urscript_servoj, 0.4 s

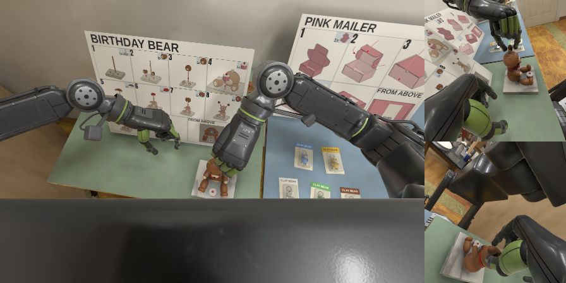R joints 43 32 -59 120 100 -92 -82, 231 -37 135, -6 25 -97, -92 36 15, 9, tips 15 30 124, 15 63 125, 7 45 64, -10 43 58, -22 41 51. L joints 50 63 -75 120 101 -51 -29, 291 128 99, -32 -15 -94, -24 97 -7, 28, tips 15 -17 124, 15 -77 125, 6 -44 75, -10 -40 66, -21 -39 60. Torso joints 467. Base. Head 0 66. Camera 82 1 613, 41 0 -91, 0 -100 0
servoj([0.7433, 0.5556, -1.0330, 2.0962, 1.7458, -1.5992, -1.4293]) # right
rq_move(231) # right
set_thumb([0.015, 0.030, 0.124]) # right
set_index([0.015, 0.063, 0.125]) # right
set_middle([0.007, 0.045, 0.064]) # right
set_ring([-0.010, 0.043, 0.058]) # right
set_little([-0.022, 0.041, 0.051]) # right
servoj([0.8813, 1.0925, -1.3169, 2.0961, 1.7708, -0.8814, -0.5035]) # left
rq_move(180) # left
set_thumb([0.015, -0.017, 0.124]) # left
set_index([0.015, -0.077, 0.125]) # left
set_middle([0.006, -0.044, 0.075]) # left
set_ring([-0.010, -0.040, 0.066]) # left
set_little([-0.021, -0.039, 0.060]) # left
set_torso([0.467])
set_base([0.000, 0.000, 0.0000])
set_head([0.0000, 1.1496])

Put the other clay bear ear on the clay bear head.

servoj([0.7522, 0.5573, -1.0250, 2.1008, 1.7591, -1.6050, -1.4211]) # right
rq_move(222) # right
set_thumb([0.015, 0.028, 0.124]) # right
set_index([0.015, 0.066, 0.125]) # right
set_middle([0.006, 0.044, 0.070]) # right
set_ring([-0.010, 0.042, 0.063]) # right
set_little([-0.021, 0.039, 0.057]) # right
set_middle([0.006, -0.044, 0.074]) # left
set_little([-0.021, -0.039, 0.061]) # left
set_base([0.000, 0.000, 0.0002])
